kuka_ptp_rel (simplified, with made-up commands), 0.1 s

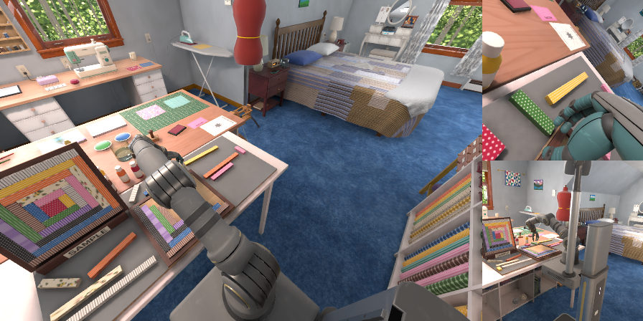R joints -8 53 -18 60 -19 65 87, 607 -107 71, -2 8 -100, 12 -99 -9, 28, tips 13 19 104, 20 59 105, 5 60 105. Torso joints 553. Base. Camera -3 99 670, 49 -52 -70, -73 -69 0

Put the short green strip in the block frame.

PTP_REL {A1 0.37, A2 2.18, A3 -0.42, A4 -2.06, A5 -0.63, A6 -0.91, A7 -0.29}
GRIP(28.4)
